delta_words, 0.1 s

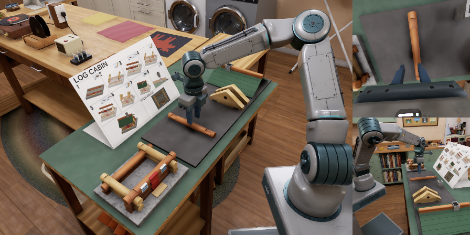R 29 635 755, 0 100 0, 65 0 76, 34. Camera 721, -4 64 77, 100 6 0

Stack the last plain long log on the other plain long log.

R right 10 down 12 away 17 ccw 2
